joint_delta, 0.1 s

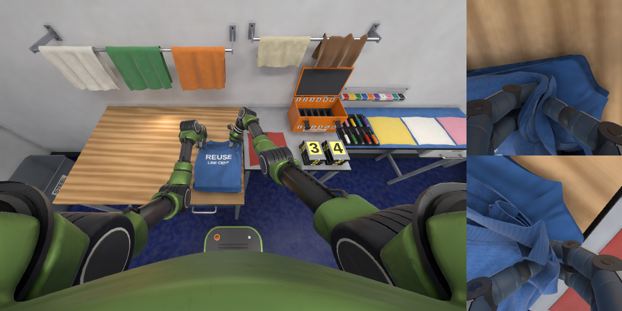R joints -14 43 37 35 -96 62, 642 -18 890, 4 0 -100, 64 -77 3, 0, tips 0 -6 140, 12 7 144, -12 7 144. L joints -1 21 75 12 -62 161, 642 188 891, -9 0 -100, 95 -31 -9, 1, tips 0 6 140, 12 -12 146, -12 -12 145. Torso joints 722. Base. Head 0 60. Camera 102 1 1711, 50 0 -87, 0 -100 0

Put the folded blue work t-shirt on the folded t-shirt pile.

R502529438500522484500t500521487i500480489m500478488 L501510478502507496499t500479487i500523487m500522489 B500500500
